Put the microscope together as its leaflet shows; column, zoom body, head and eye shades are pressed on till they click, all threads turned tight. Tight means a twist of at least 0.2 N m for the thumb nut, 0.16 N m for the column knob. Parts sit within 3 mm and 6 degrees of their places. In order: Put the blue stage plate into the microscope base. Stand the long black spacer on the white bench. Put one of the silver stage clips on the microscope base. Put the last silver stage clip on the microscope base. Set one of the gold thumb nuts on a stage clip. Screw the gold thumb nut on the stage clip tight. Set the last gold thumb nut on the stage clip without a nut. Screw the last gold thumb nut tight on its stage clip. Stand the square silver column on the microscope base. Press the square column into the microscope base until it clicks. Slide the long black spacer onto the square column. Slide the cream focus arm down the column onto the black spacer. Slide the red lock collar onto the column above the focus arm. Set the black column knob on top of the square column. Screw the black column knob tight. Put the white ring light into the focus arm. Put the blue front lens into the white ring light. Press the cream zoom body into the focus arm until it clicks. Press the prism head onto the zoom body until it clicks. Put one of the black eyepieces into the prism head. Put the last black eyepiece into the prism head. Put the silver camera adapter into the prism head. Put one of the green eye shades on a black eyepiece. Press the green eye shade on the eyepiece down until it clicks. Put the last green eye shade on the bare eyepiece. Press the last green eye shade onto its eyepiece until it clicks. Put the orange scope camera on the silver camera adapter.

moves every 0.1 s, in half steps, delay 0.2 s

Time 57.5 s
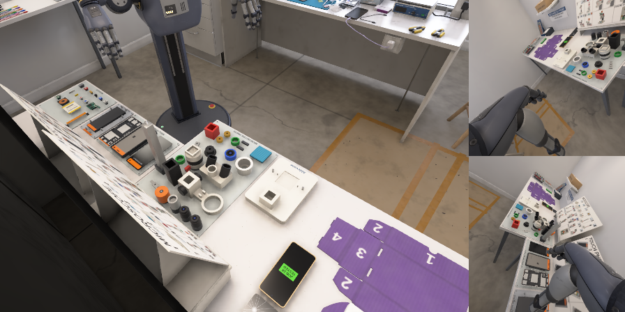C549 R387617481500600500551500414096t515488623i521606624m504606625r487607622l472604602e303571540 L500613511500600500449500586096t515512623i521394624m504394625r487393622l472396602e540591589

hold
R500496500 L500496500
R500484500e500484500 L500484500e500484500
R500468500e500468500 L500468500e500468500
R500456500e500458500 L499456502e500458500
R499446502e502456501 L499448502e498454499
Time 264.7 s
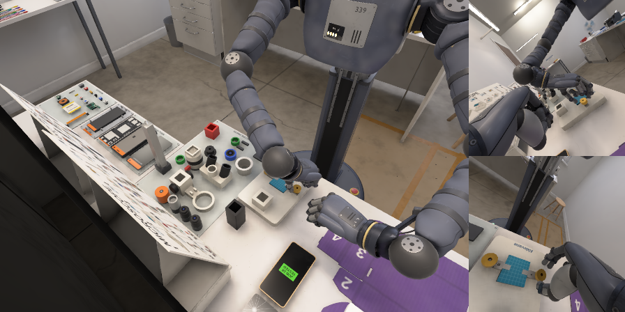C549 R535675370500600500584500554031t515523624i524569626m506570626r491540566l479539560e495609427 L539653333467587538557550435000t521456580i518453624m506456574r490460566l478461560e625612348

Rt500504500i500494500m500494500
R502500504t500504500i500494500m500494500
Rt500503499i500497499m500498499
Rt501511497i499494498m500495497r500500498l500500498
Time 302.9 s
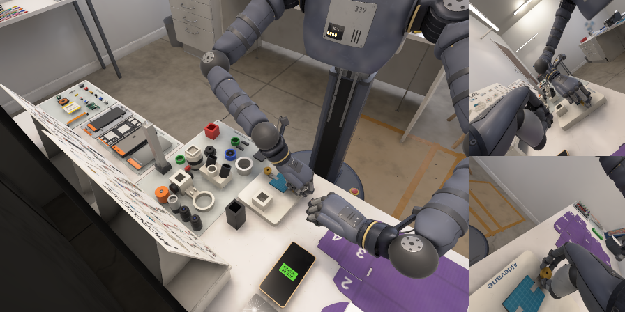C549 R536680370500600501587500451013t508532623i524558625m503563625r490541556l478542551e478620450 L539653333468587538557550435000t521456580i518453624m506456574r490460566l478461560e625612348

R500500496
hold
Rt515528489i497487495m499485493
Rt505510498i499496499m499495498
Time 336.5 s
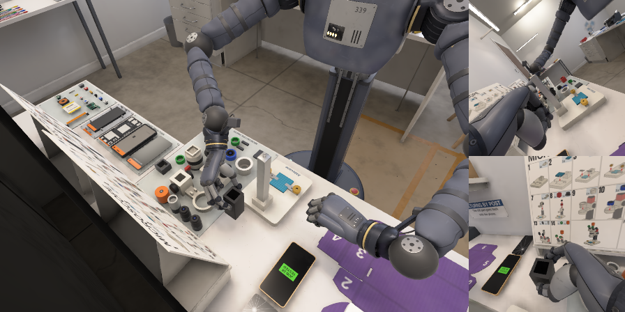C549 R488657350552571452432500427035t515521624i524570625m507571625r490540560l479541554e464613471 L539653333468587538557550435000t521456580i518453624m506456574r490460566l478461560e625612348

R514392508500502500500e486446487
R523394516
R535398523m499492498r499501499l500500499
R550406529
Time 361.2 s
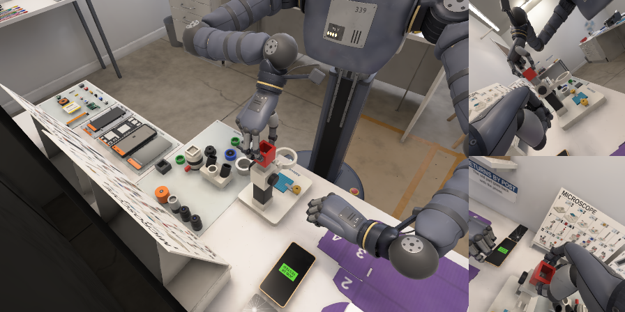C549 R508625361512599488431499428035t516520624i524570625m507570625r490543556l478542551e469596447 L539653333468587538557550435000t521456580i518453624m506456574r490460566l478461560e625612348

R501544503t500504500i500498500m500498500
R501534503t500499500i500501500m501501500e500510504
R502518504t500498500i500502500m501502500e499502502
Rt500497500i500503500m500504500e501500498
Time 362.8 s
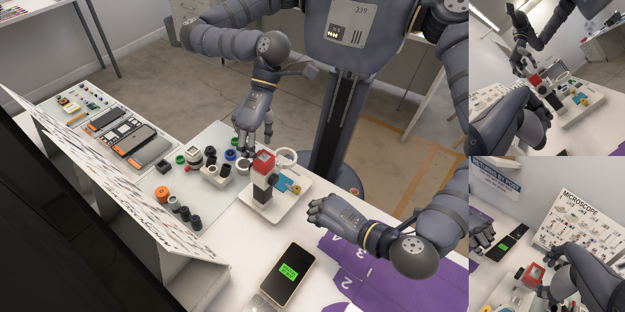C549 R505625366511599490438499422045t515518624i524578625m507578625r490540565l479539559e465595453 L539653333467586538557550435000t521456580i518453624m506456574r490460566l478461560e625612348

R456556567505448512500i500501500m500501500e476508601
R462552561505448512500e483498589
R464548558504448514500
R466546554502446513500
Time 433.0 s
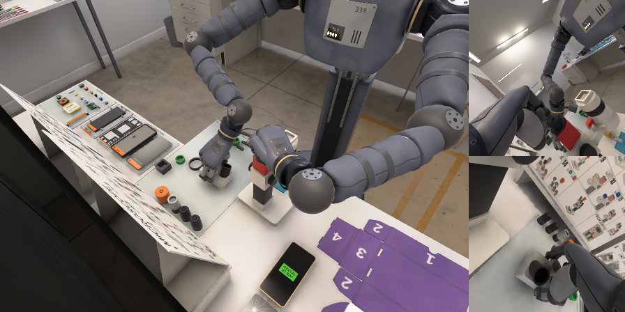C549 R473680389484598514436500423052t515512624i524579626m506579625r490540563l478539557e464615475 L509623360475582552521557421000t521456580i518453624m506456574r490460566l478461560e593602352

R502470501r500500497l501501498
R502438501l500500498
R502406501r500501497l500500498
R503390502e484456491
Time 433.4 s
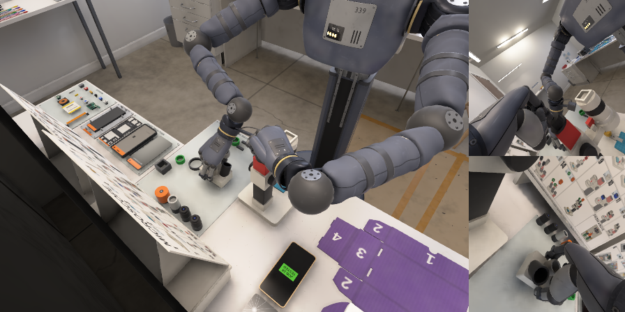C549 R473677389484598514436501423052t516512625i524579625m506579625r490540560l479540554e463614475 L509623360475582552521557421000t521456580i518453624m506456574r490460566l478461560e593602352

R502384501499502502500r500501498l500501498e485450486
R502388501e488454484
R509390501500502500500e492456479
R517392498r500501499l500501499e495454469
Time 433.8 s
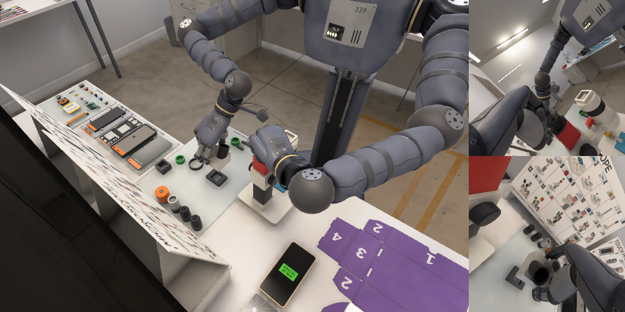C549 R473654389484598513435500424052t516512625i524579625m506579625r490541557l478541552e460606475 L509623360475582552521557421000t521456580i518453624m506456574r490460566l478461560e593602352

R535396495500504500500
R554406490
R576422484500502500500r499501499e516470428
R590440481500502500500e520450422
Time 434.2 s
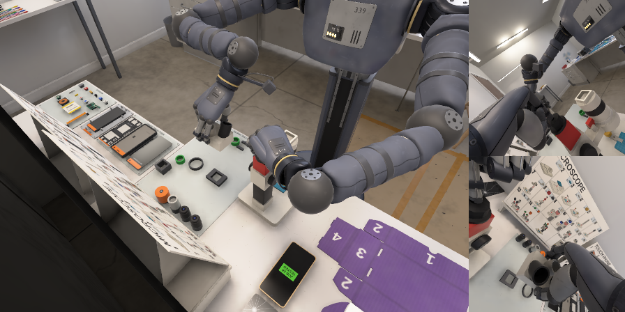C549 R478632388484598513433499425052t515512625i524579625m506579625r490542556l478542551e458596471 L509623360475582552521557421000t521456580i518453624m506456574r490460566l478461560e593602352

R600456480500504500500e529434415
R604466480e535422416
R607476479e545416420
R607482479501502498500e555418421
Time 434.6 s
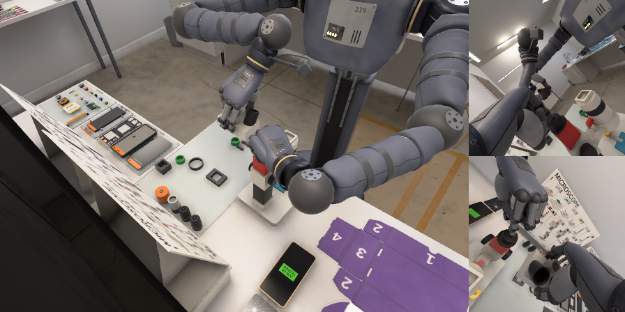C549 R497620384484598513432499427052t515512625i524579625m506579625r489543556l478542551e463586455 L509623360475582552521557421000t521456580i518453624m506456574r490460566l478461560e593602352

R606486481e564422426
R599494481500502500500e568426435
R569514489e550452458
R535526495e528474479
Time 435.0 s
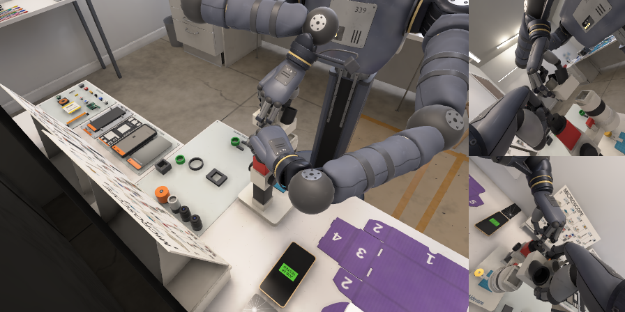C549 R519617380485598514431500427052t515512625i524579625m506579625r489543556l478542551e475568439 L509623360475582552521557421000t521456580i518453624m506456574r490460566l478461560e593602352

R511522502e508494493
R501508503e500500500
hold
hold
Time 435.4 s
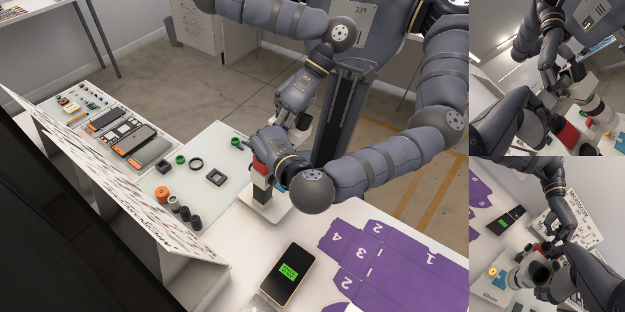C549 R526621379484598514431499428052t515512625i524579625m506579625r489543556l478542551e483561432 L509623360475582552521557421000t521456580i518453624m506456574r490460566l478461560e593602352

hold
hold
hold
hold
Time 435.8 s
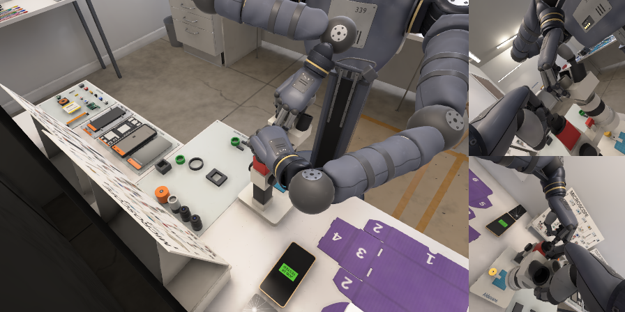C549 R526621379485598514431500428052t515512625i524579625m506579625r489543556l478542551e483560432 L509623360475582552521557421000t521456580i518453624m506456574r490460566l478461560e593602352

hold
hold
R504498505
hold
hold
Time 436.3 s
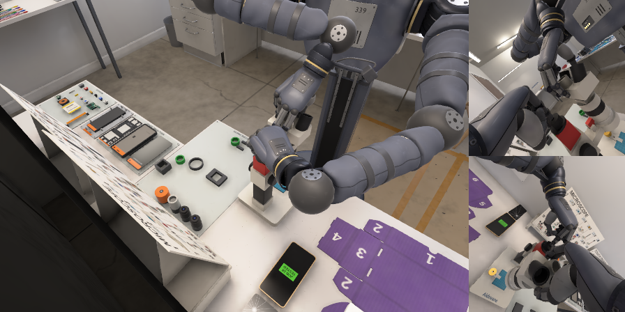C549 R525621379485598514431500428052t515512625i524579625m506579625r489543556l478542551e483560432 L509623360475582552521557421000t521456580i518453624m506456574r490460566l478461560e593602352

hold
R502504504
R502510504502502501500
R502512504
R502512501
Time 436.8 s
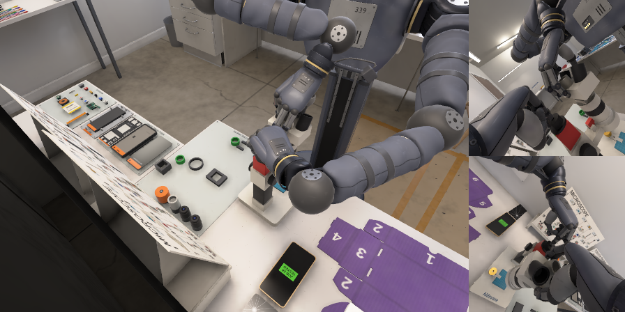C549 R526622379485598514431500428052t515512625i524579625m506579625r489543556l478542551e483561432 L509623360475582552521557421000t521456580i518453624m506456574r490460566l478461560e593602352

R502512501
R502510504
R502506504
hold
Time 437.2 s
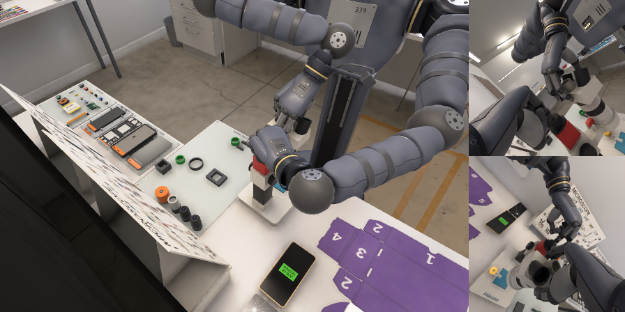C549 R525625379484598515430500428052t515512625i524579625m506579625r489543556l478542551e483562432 L509623360475582552521557421000t521456580i518453624m506456574r490460566l478461560e593602352

hold
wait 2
Rt503544486i497477495m499478493 L505508503
R502500504t505554479i497471493m499473491 L506516501
R502508504t505554478i497471492m499472490 L505522499
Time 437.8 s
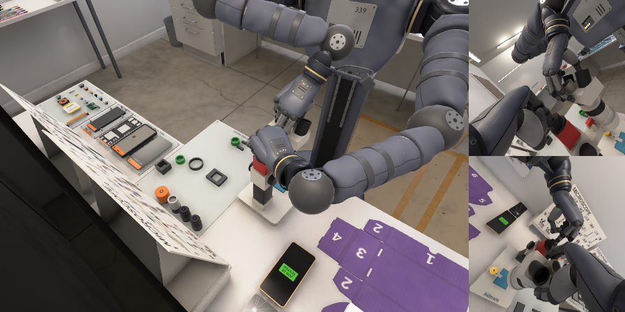C549 R525626379484598515430500428052t515512625i524579625m506579625r489543556l478542551e483563431 L509623360475582552521557421000t521456580i518453624m506456574r490460566l478461560e593602352

R502520504t505555476i497469491m499471489 L505528496
R501528503m499470489 L502534497
R499538502 L501536498i500504499
R499542502 L500536500
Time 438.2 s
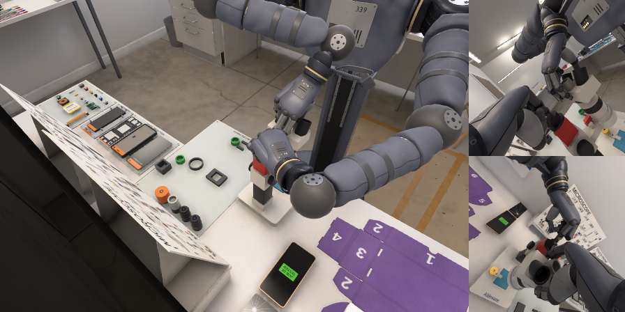C549 R526626379484598514430499428051t515513624i524579625m506579625r489543556l478542551e483563431 L509625359474581553521558421000t521456580i517448626m506456574r490460566l478461560e592602353

R499544502t507555477m499471490r500501500
R498544503 Li502511497
Li502513496
Li502514496
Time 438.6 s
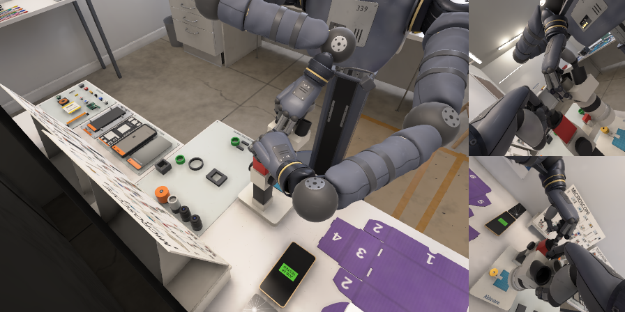C549 R526627379483598513430497429051t513513624i524578625m506579624r489543556l478542551e483564431 L510625358473581553520558421000t521456580i516444627m506456574r490460566l478461560e591602353

Li502515495
Li503516495
hold
R498540503t507554479i498471492m500473491 Li503516494
R498528503t507550483i498473494m500475493 L499530502
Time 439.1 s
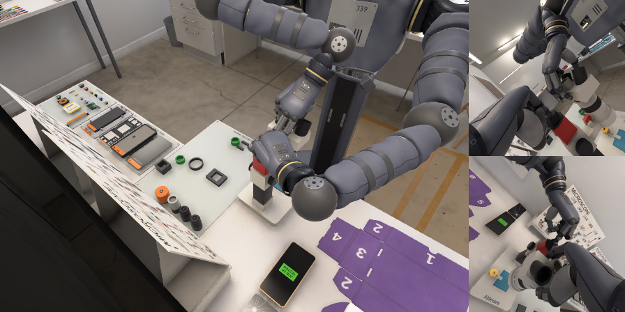C549 R526627379483598512430497429051t513513624i523578625m505579624r490543556l478542551e483565431 L510625359473580553520558421000t521456580i516446626m506456574r490460566l478461560e591602353

R500512504t506547484i498475494m501476493 L500524504
R500500504t506545486i498476495m501477494 L500518507i503519493
R500490504t505544487i498476495m500478494 L501510510
R502490504t504543488i498477495e498492503 L499508509
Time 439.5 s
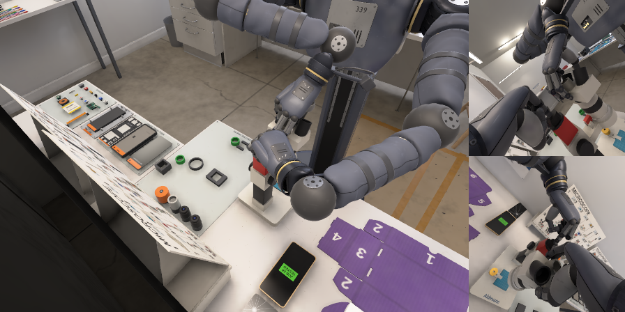C549 R526626379484598514430498429051t514513624i524579625m506579625r490543556l478542551e483564431 L509625359474581553520558422000t521456580i517447626m506456574r490460566l478461560e591603353

R502492504t503541488e498492503 L501506505i503516493
Rm499478493 Le484488504
hold
Rt502540489i498477496
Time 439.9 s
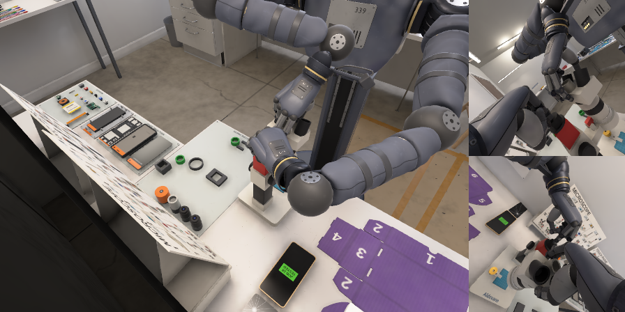C549 R525626379484598514431499428051t515513624i524579625m506580625r490543556l478542551e483563431 L509624360475581553521558421000t521456580i517454624m506456574r490460566l478461560e592603353

L506510501
Rm499479494
Rt502539489i497477495
Li502512495
L505502503
R503498502t501530494i498483497m499484496 L505494503i502511495
Rt500511499i500494499m500494499 L505494503i502510495
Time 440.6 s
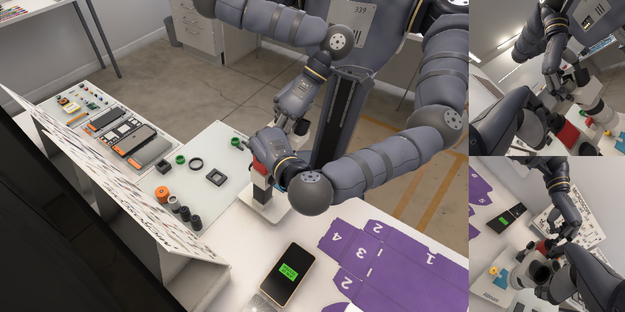C549 R525626379484598515431499428052t515513624i524580626m506580626r490543556l478542551e483563431 L509624360475581553521558421000t521456580i518454624m506456574r490460566l478461560e592602352

Rt500499500i500501500m500501500 L506498506i502508496
Rt500499500i500503500m500503500 Li501503499
Rt500498499i500504500m500504500 Li499498501
Rt500497499i500504500m500504500 Li499498501
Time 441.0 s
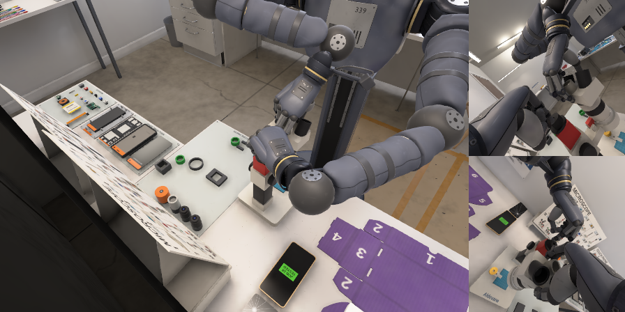C549 R526626379484598515431500428054t515511625i525580626m506580626r490543556l478542551e483563431 L509623360475582552521557421000t521457580i519463620m506456574r490460566l478461560e593602352

Rt500490499i500511500m500510500r500498503l501498503 Li500498501
Rt500493500i499507500m500507500l500499503 Li500498501
Rt500497501i499503500m500503500r500498507l500499504 Li500498501
Rr500500504l500499502 Li499498501
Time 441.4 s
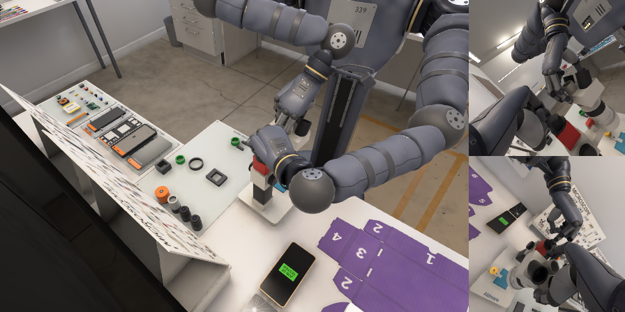C549 R526625379484598515430500428065t515506624i525587626m506586626r490543556l478542552e483563431 L509623360475582552521557421000t521457581i518458623m506456574r490460566l478461560e593602352

R502502504r500500503l501498504 Li499498501
Rt500501500r500500502 Li499498501
Rt500501500r500500502l501499503 Li500498501
Rr500500502
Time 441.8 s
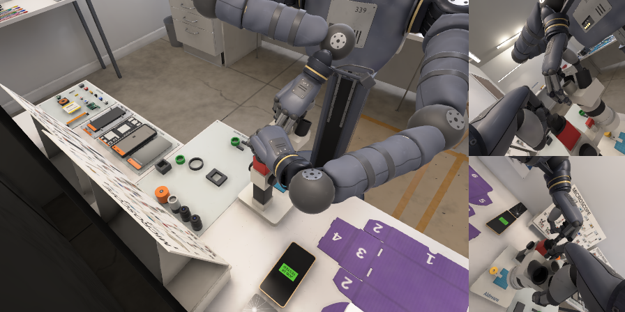C549 R526625379484598515430500428072t515503625i524590626m506590626r490541562l478540556e483563431 L509623360475582552521557421000t521456580i518455624m506456574r490460566l478461560e593602352

Rr500500502l500500502
R501496503
R502470504r500499501
R502442504t500503500i500498500m500496500e497468512
R503426502500498500500t500511500i500490500m500488500e506440517
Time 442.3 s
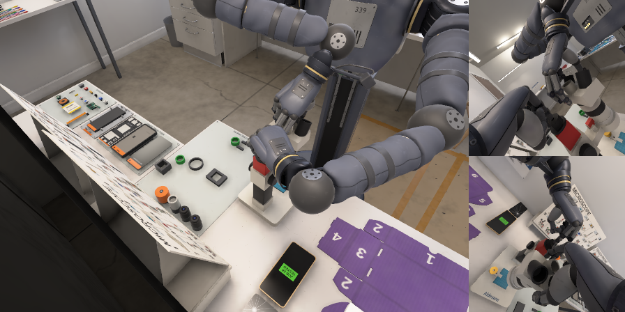C549 R526625379484598515430500428071t515504625i524590626m506589626r490541566l478539560e483562432 L509623360475582552521557421000t521456580i518453624m506456574r490460566l478461560e593602352

R500420500500496500500m500488500e505434524
R487412495500492500500t500510500i500490500m500489500e495446532
R469406486500486500500t500508500
R442418476500484500500t500503500i500494500
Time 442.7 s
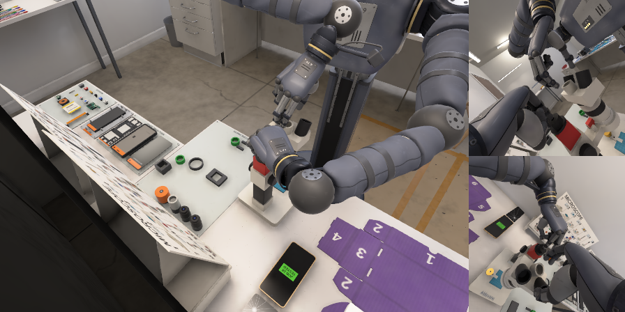C549 R526611379484598515431500427054t515512625i524582626m506580626r490540566l478539560e484551435 L509623360475582552521557421000t521456580i518452624m506456574r490460566l478461560e593602352

R422440466500482500500t500503500
R409464458502480501500t500501499i500497499m500498499
R403480455501478503500t500509498i500495498m500495498r500501498l501501498
R402492454499478502500t500501500i500499500m500500499r500501500l501500500
